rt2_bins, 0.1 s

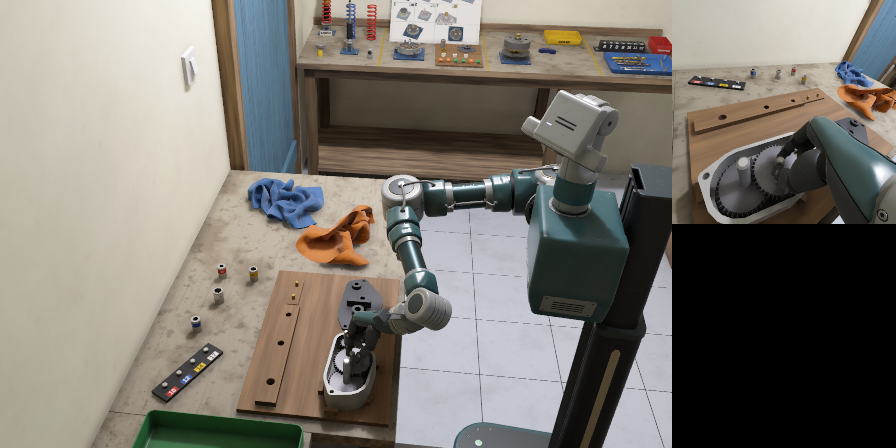R 453 185 74, 33 29 -90, 73 -68 5, 0, tips 16 35 124, 17 57 126, 7 45 62, -10 43 56, -22 42 51. Base. Camera 273 1161 1128, 18 -79 -58, -98 -21 -1

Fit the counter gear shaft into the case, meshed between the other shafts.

0 128 128 128 128 128 128 255 128 125 129 128 131 130 128 128 128 128 128 128 128 128 128 128 128 128
